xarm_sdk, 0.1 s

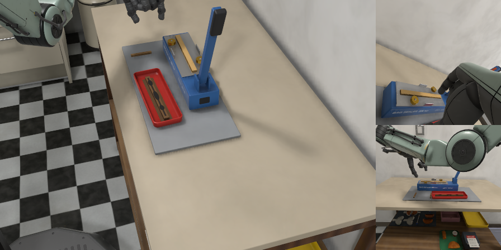R 509 391 176, 17 -28 -95, 74 -60 31, 46, tips 20 11 148, 19 100 149, 7 52 90, -13 48 79. Camera 263 -754 838, 22 69 -69, 95 -31 -1
arm.set_servo_cartesian([509.0, 391.0, 176.0, 161.9, 6.0, 49.1])
arm.set_gripper_position(339)
arm.move_thumb(19.9, 11.2, 148.2)
arm.move_index(19.4, 100.4, 149.5)
arm.move_middle(7.5, 52.1, 89.6)
arm.move_ring(-13.2, 48.1, 79.4)

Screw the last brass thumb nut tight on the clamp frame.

arm.set_servo_cartesian([488.9, 391.8, 195.6, 156.9, 9.6, 57.4])
arm.move_thumb(19.8, 11.3, 148.3)
arm.move_index(19.5, 100.5, 149.5)
arm.move_middle(7.5, 52.2, 89.1)
arm.move_ring(-13.3, 48.1, 79.5)
